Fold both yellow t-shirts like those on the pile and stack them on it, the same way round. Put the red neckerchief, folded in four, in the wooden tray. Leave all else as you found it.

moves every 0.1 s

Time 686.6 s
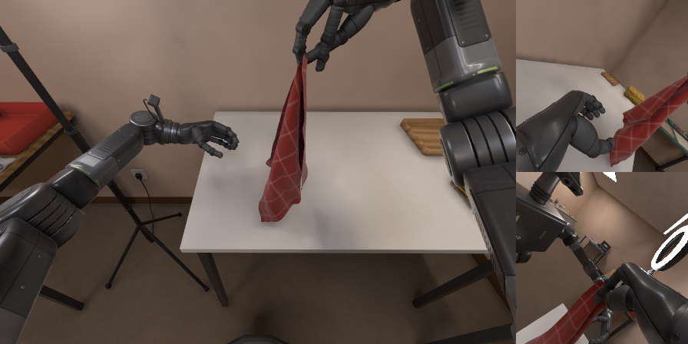C546 R527533341456588482422453458000t509559617i520537620m504567625r487552622l473554609e584549306 L482597365578531445443500418050t515486624i521421625m504421626r488420622l472418609e412579297 E500542

hold
hold
hold
hold
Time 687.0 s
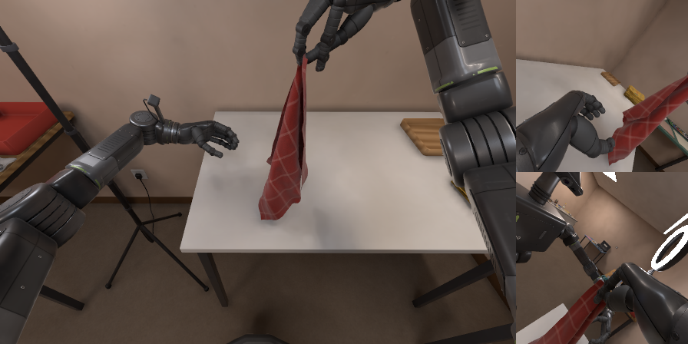C546 R527533341456588482422453458000t509559617i520537620m504567625r487552622l473554609e584549306 L482596365578531445443500418050t515486624i521421625m504421626r488420622l472418609e412579297 E500542

hold
hold
hold
hold
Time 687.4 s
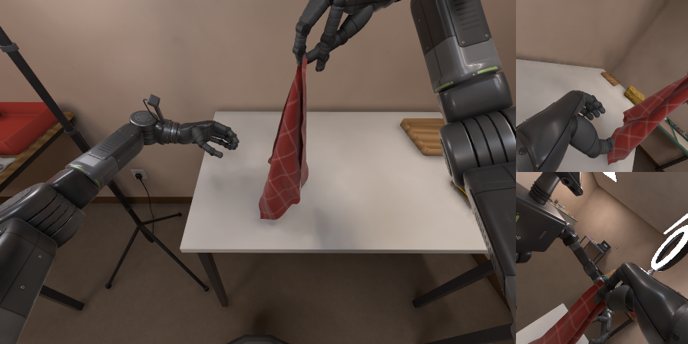C546 R527533341456588482422453458000t509559617i520537620m504567625r487552622l473554609e583549306 L482596365578531445443500418050t515486624i521421625m504421626r488420622l472418609e412579297 E500542

R500500498
hold
hold
R500499499
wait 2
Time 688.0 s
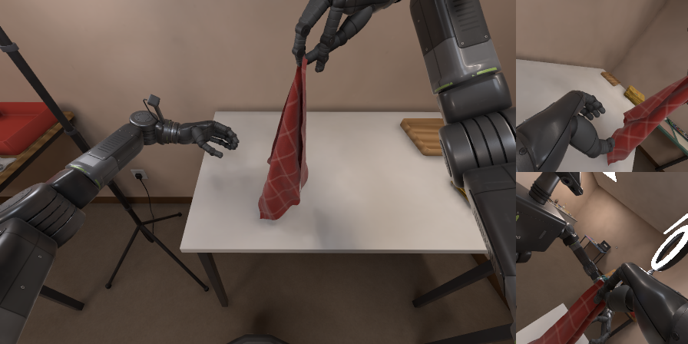C546 R527533341456588482422453458000t509559617i520537620m504567625r487552622l473554609e583549306 L482596365578531445443500418050t515486624i521421625m504421626r488420622l472418609e412579297 E500542

L502498498501499499500t500494501i500505500m500505500r500506500l500504500
L505496496501498498500r500510500l500510500
L508495495502496498500t500495500i500505500m500505500r500505500
L510494493503495497500t500495500i500505500m500506500r500505500l500504500
